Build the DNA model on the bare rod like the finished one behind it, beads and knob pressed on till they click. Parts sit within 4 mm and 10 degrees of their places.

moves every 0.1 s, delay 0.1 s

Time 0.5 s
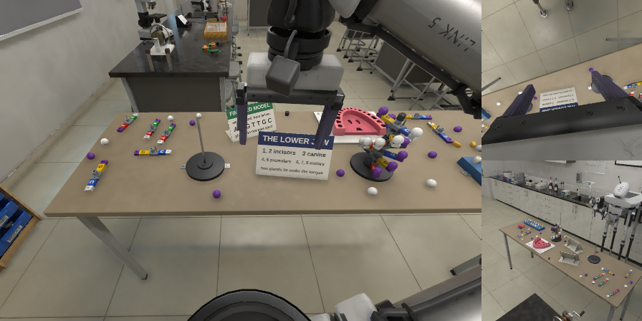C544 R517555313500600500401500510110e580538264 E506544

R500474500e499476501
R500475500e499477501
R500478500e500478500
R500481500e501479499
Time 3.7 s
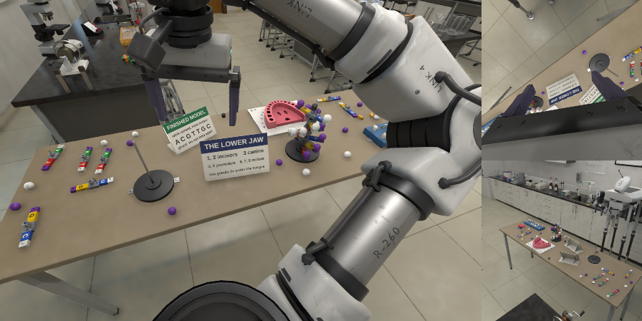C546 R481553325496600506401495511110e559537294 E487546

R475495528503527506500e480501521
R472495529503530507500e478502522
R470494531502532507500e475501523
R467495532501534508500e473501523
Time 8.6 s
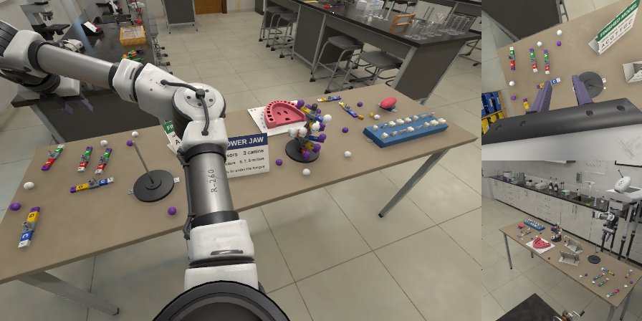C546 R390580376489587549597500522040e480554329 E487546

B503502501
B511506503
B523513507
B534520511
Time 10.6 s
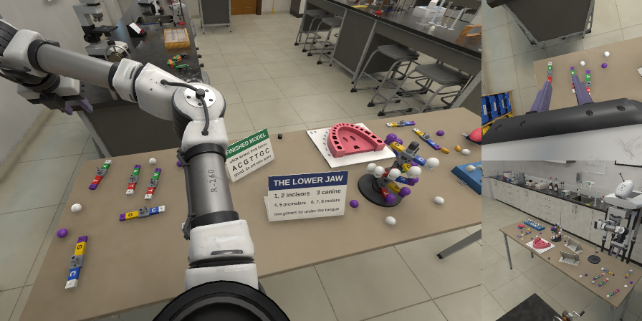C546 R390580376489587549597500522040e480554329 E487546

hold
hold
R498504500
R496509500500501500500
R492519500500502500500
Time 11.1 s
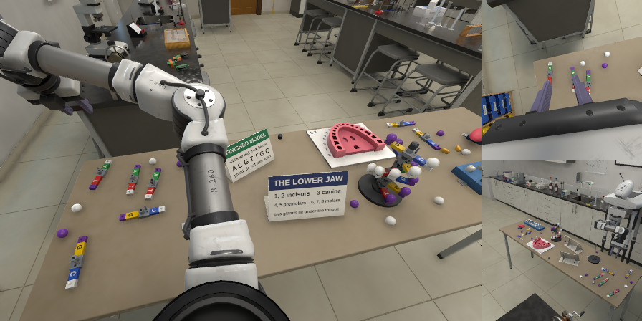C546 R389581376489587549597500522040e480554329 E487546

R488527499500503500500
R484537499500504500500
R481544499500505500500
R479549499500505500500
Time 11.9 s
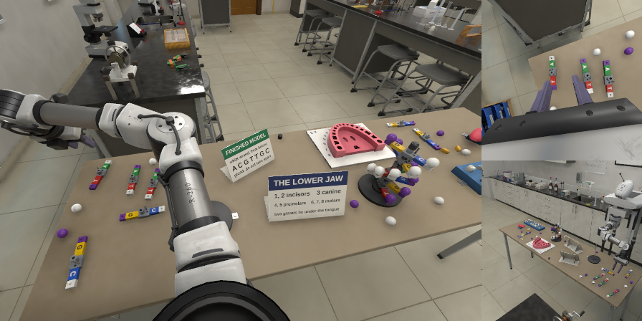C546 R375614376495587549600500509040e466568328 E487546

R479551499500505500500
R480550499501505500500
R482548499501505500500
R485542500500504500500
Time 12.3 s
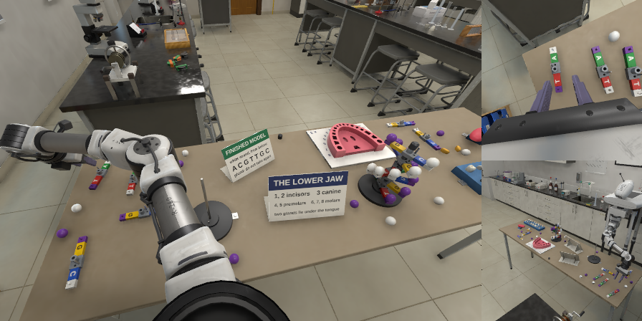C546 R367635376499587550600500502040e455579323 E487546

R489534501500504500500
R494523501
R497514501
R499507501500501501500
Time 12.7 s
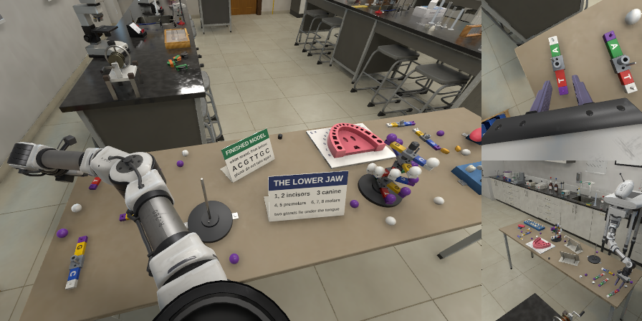C546 R363648376501587550600500498040e446586318 E487546

hold
hold
R500499500
hold
hold
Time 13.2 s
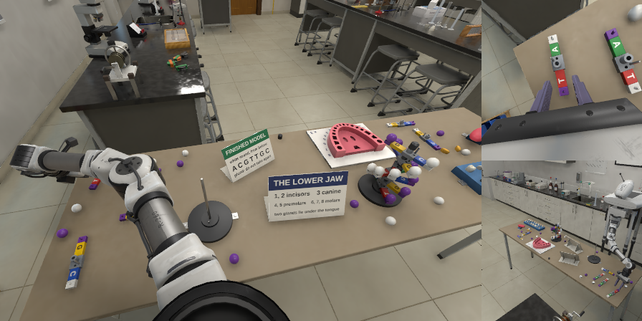C546 R362649376501587550600501497040e445587317 E487546

hold
R499504502
R498509504500499500500
R498517504
R499522503500499499500
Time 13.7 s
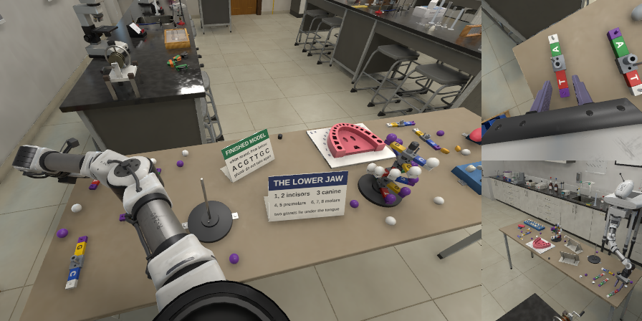C546 R362651377501587550600501498040e445588316 E487546

R499521501
R499515500
R500507501
hold
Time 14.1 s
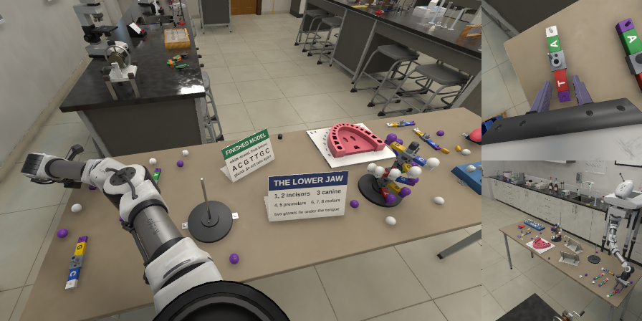C546 R361659378501587550600500498040e442592314 E487546

hold
R500500499500500500460
hold
hold
hold
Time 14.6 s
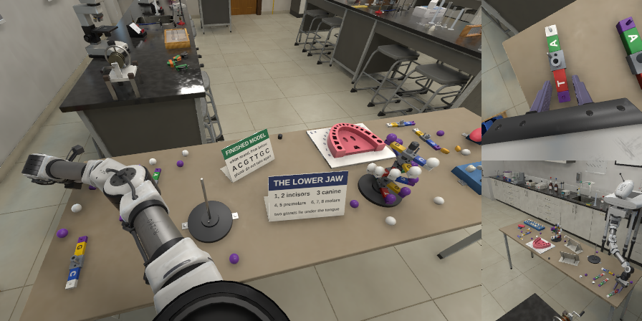C546 R361659378501587550600500498040e442592314 E487546

hold
hold
hold
hold
R500495500
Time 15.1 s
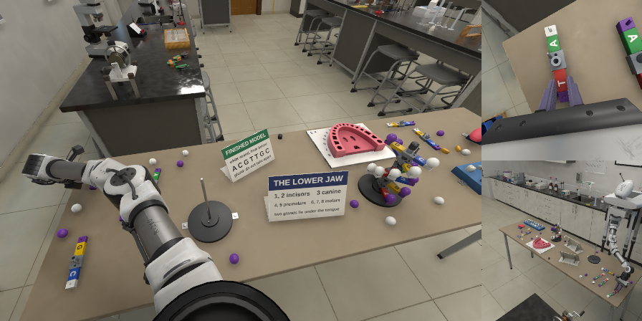C546 R362659378501587550600500498020e442592314 E487546

R500490500
R501486501500498500500
R502486500500494500500
R505484499500490501500
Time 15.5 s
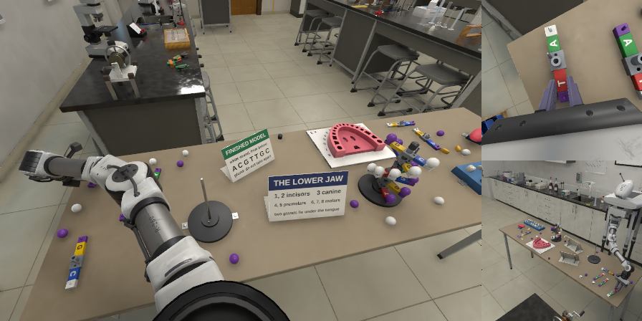C546 R362656378501587550600500499020e443590315 E487546

R509483498500486501500
R515482497500483501500
R519481496500481500500
R522481495500480500500
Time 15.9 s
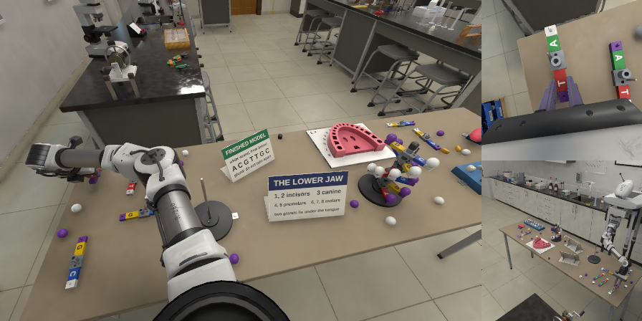C546 R366648377489586549598500521020e456587323 E487546

R523483494500479500500
R524484494500479500500
R525484494500480500500
R526484494499480500500
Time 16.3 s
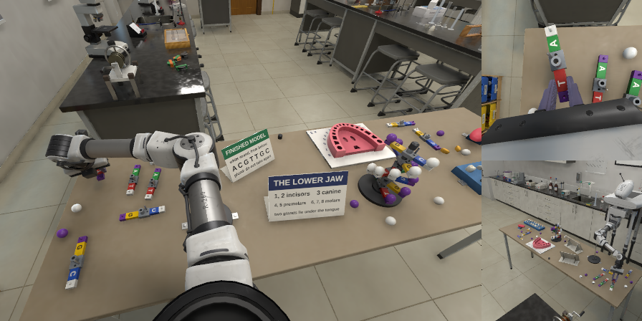C546 R376641374476586544587500549020e475583331 E487546

R526485493499480500500
R527486493500479501500
R527486493500479501500
R528485493500480500500
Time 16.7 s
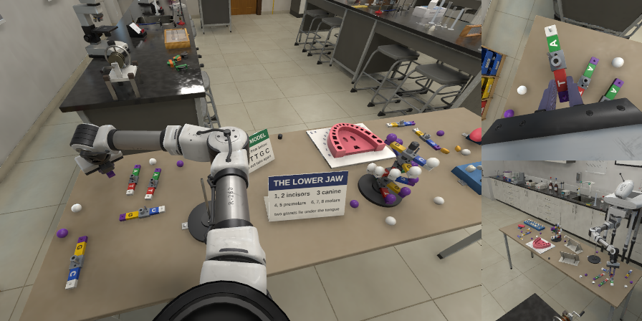C546 R387635371464586535569500572020e493581333 E487546

R528486492500480500500
R528486492500480500500
R529487493499479500500
R529487492499479500500
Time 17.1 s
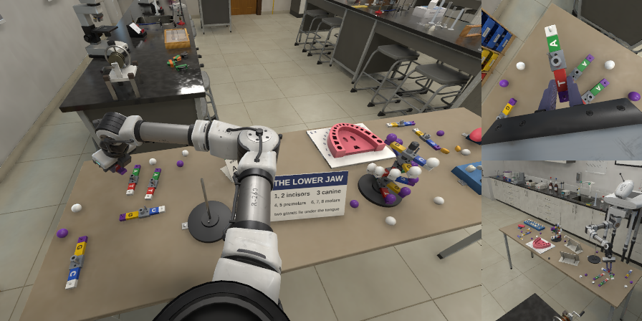C546 R399630367456586524546500589020e509580332 E487546

R529487492500480500500
R530487492500480500500
R530487492500479500500
R531487492500479501500
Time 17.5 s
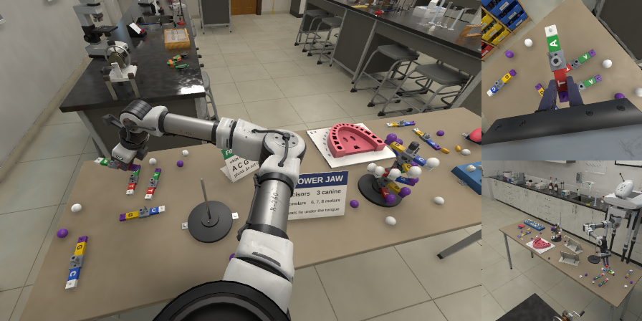C546 R411624364451587509519500598020e522580330 E487546

R531487491500479501500
R531487491500479500500
R531488491500479500500
R532488492500480500500
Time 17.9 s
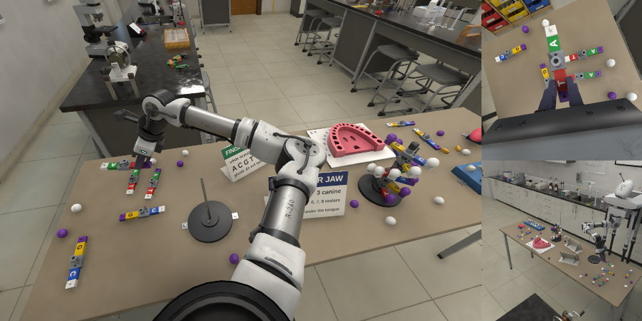C546 R424619360450586495489500599020e532582326 E487546

R532488492500480500500
R532487492500479500500
R532487492500479500500
R532487492500480500500
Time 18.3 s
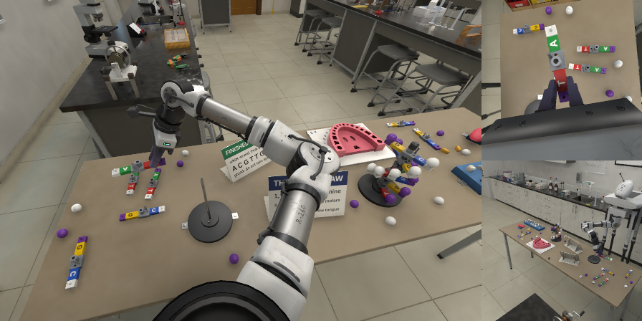C546 R437614356454586480461500592020e538582323 E487546

R533488492500480500500
R533488492500479500500
R533488492500479500500
R533487492500480499500
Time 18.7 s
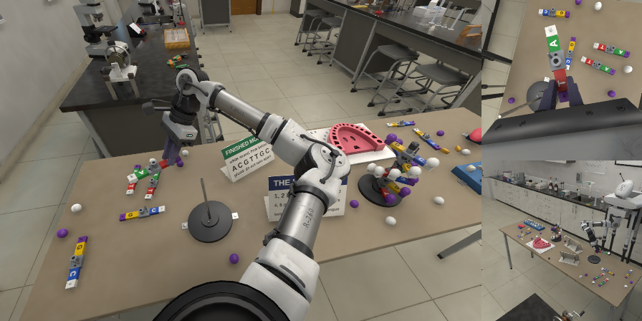C546 R450609353461586468436500577020e542582321 E487546

R533487492500480499500e507490496
R533488493500479500500
R533488493500479500500e511466492
R533488493500480500500e512456490
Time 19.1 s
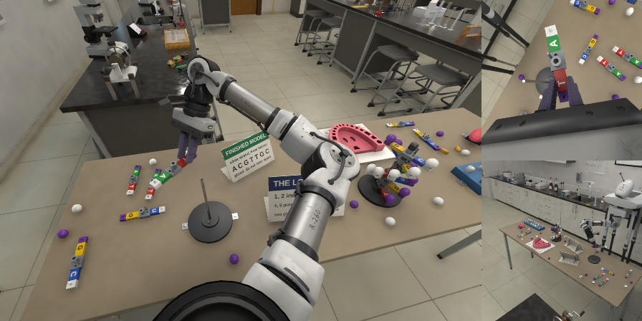C546 R464604349472586458416500555020e545579319 E487546

R534486493500480500500e511457488
R533487493500480500500e509466488
R531490494500481500500e506466488
R525494495500483500500e503471490
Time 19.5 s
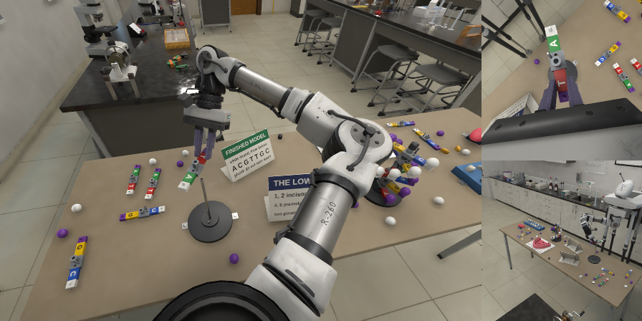C546 R478598346485587452404500529020e550562314 E487546

R517499497500486500500e500477493
R509503498500490500500e498486497
R504506499500494500500e497490499
R501504500500497500500e498496500
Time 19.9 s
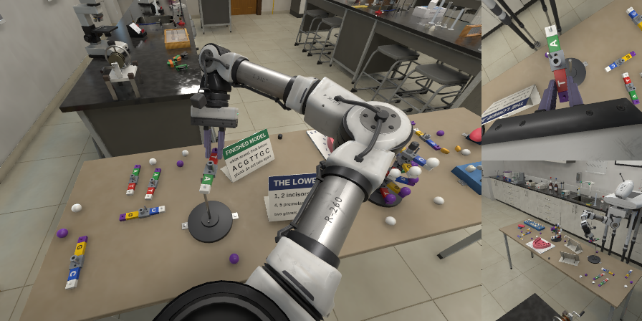C546 R484598345494587450401500512020e551553311 E487546

hold
hold
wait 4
R497501499
R493501498
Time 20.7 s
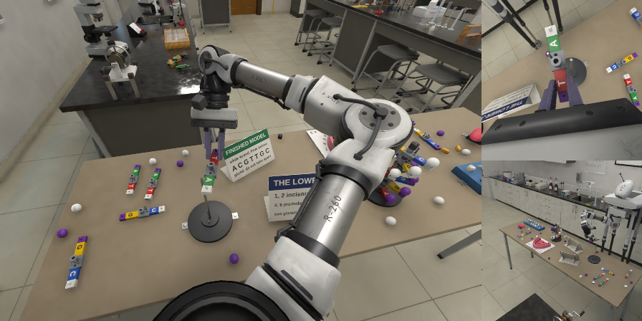C546 R484599345495587450401500510020e550552311 E487546

R486503497501500499500
R482505496502501499500
R485508496
R491510498501501500500
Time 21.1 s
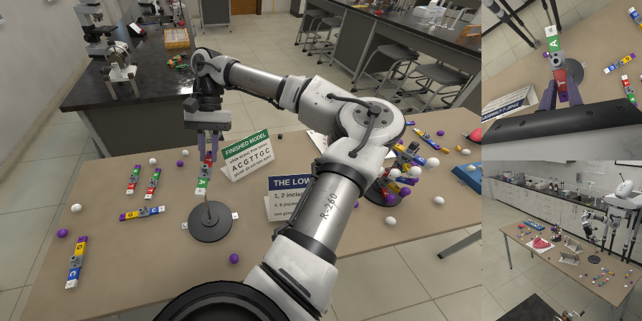C546 R479600344496587452401501510020e548552313 E487546

R496511499501500500500
R499510499
R500509500
R500507500
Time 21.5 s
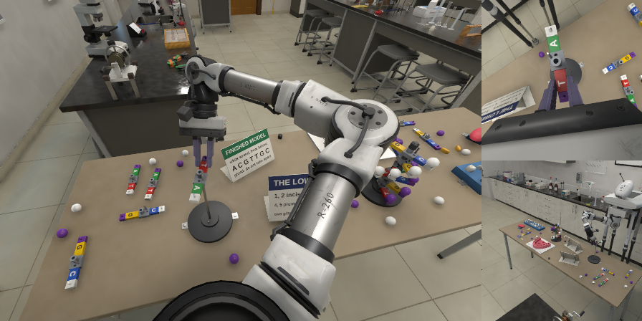C546 R477604343496588453401501511020e548553313 E487546

R500504500
hold
R500500500
hold
R500501500
R500504500
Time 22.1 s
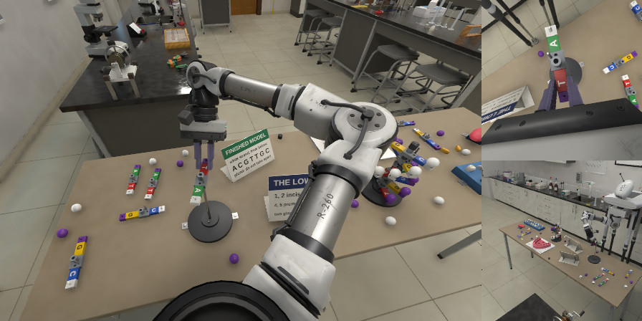C546 R477606343495588453401501511020e548554314 E487546

R500509500
R500517500
R500526500e501510502
R499537500e501514503
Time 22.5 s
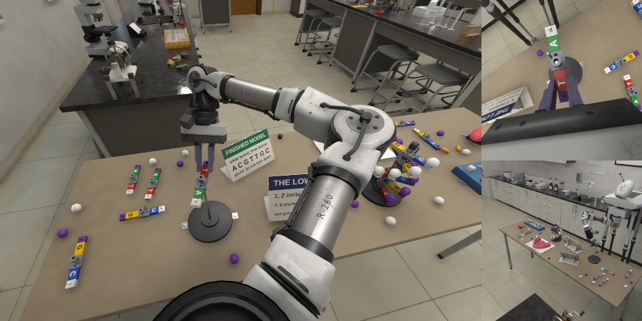C546 R477610343495588453401501511020e548557314 E487546

R499545500
R499550500
R499552500
R499550500
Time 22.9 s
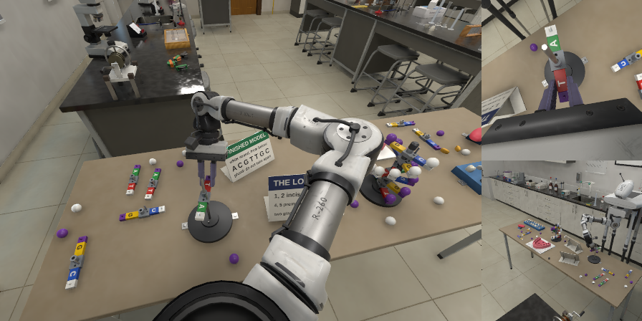C546 R477628343496588452401501510020e548565316 E487546

R499547500
R499539500
R499531500
R499522500
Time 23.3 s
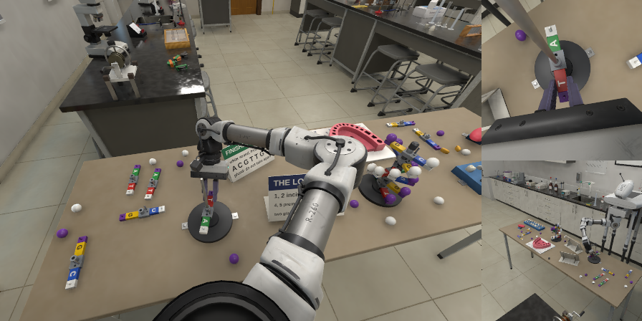C546 R477647343496588452401501510020e547575317 E487546

R499516500
R499511500
R499508500
R499504500
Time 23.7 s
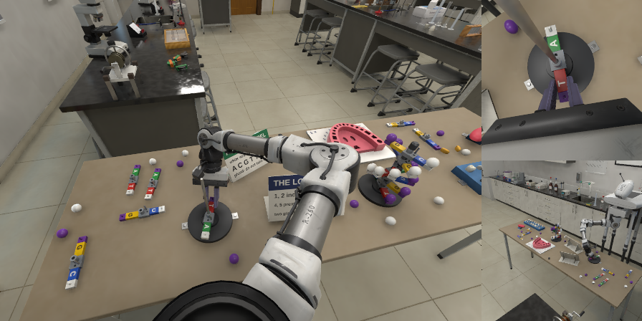C546 R477654343496588453400501510020e547579318 E487546

hold
hold
R499501500500501500510
R499501500500501500506
hold
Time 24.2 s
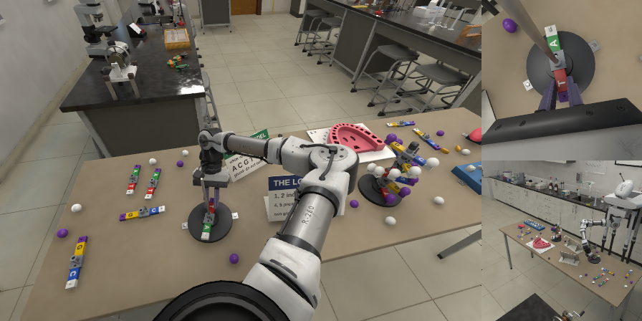C546 R477655343496588452401501510020e547580318 E487546

hold
hold
hold
hold
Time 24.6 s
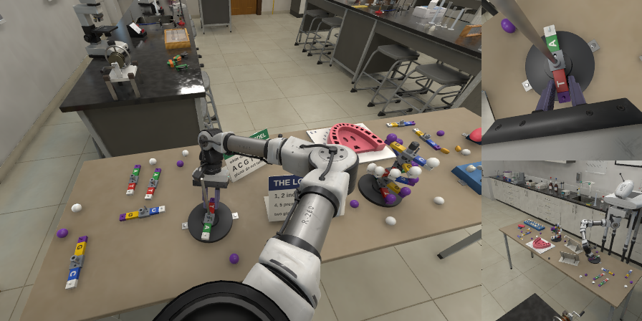C546 R477656343496588452401501511026e547580318 E487546

hold
R500495502
R500490504500501500521e499490501
R501480507500503500500e501487500
R503472508500506500500e504484497
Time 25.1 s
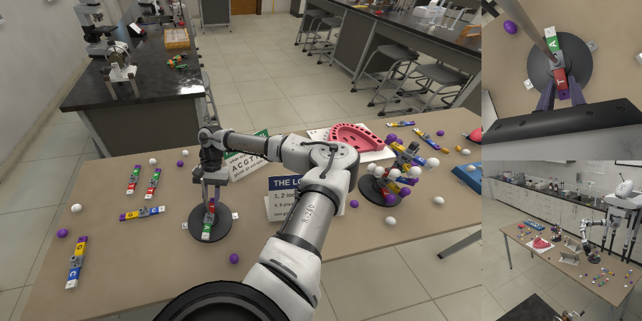C546 R477653344495588453401501512026e547579318 E487546

R508463505499511500500
R514459501499515500500
R523459496498518501500
R529464492498520501500
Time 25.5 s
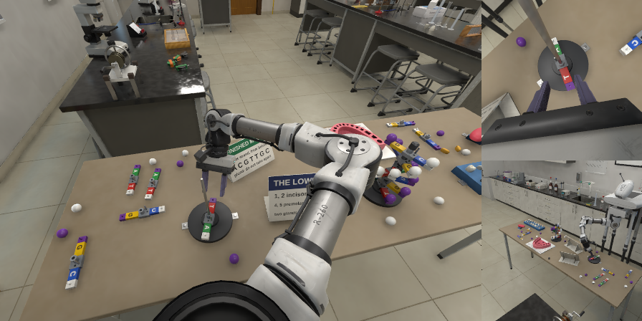C546 R481638346487588454404501528047e551571314 E487546

R534470489498520501500
R537474489498519501500
R541479488497519501500
R544482488497519501500
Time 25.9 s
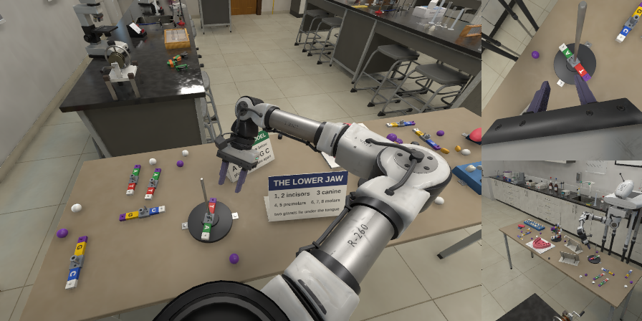C546 R495625341472586457416500554047e565565300 E487546

R546486488498519502500e528490451
R548488489498520502500
R550490490498520501500
R551492490498519502500
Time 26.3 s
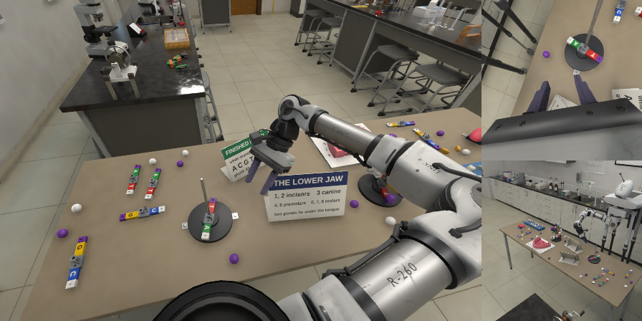C546 R515620336459584465435500576047e577561280 E487546

R552495490499519502500
R553497491499519502500e511500456
R554497492498519502500e508500459
R554498492498519502500e505500465
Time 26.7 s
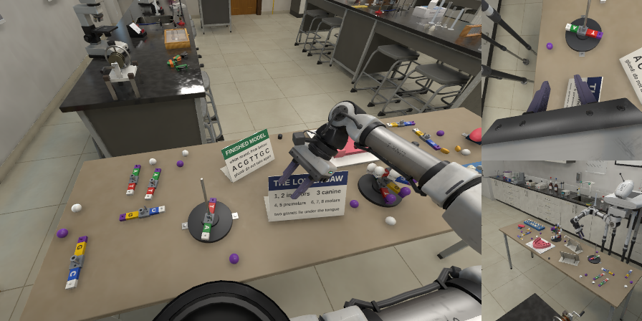C546 R536617332448582476458500591047e583561261 E487546

R555500492499519502500e504502466
R555501493499519502500
R555503494499520502500
R555504494500520502500
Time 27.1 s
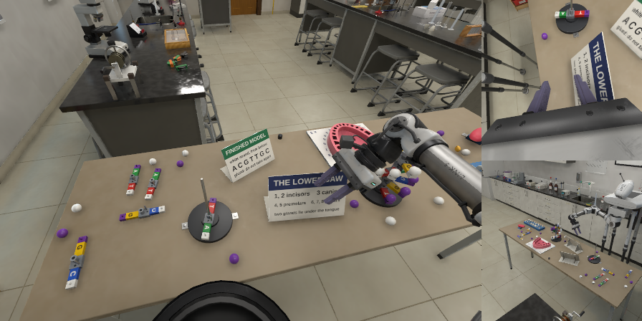C546 R559617328441580490484500599047e585562247 E487546

R555505495500519502500
R554506496500519502500e500505486
R553507497500519501500
R554508498500520501500
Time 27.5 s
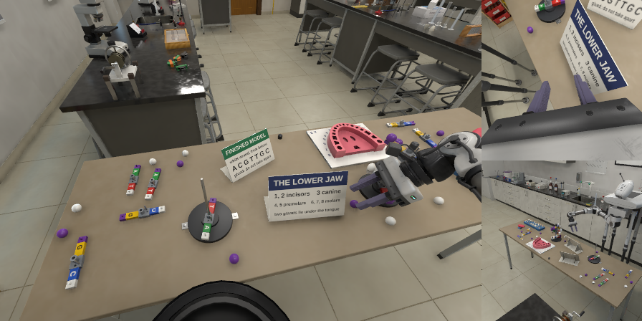C546 R582619326438578508512500599047e586566239 E487546

R553511499500520501500
R551513500500520501500
R549515503500519501500
R547518505501519501500
